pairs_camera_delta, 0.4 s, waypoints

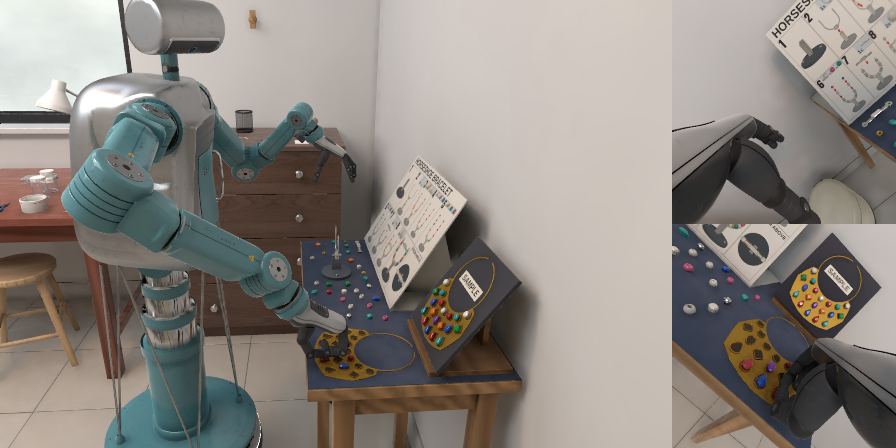R -20 259 923, -1 93 36, 99 -3 10, 0, tips 18 38 106, 19 51 107, 6 43 74. L -6 -145 1548, -1 93 36, -100 2 -8, 96, tips 15 12 123, 21 -106 124, 4 -106 125. Base. Camera 581, 2 -93 -36

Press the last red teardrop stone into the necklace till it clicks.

R: position x=-4 y=+14 z=+3 rotation rx=-0.2 ry=-0.2 rz=+0.6 thumb thumb_x=+0 thumb_y=+3 thumb_z=+1 index index_x=+0 index_y=+0 index_z=+1 middle middle_x=+0 middle_y=+0 middle_z=+0 | L: position x=+1 y=+0 z=+0 rotation rx=+0.0 ry=+0.0 rz=+0.0
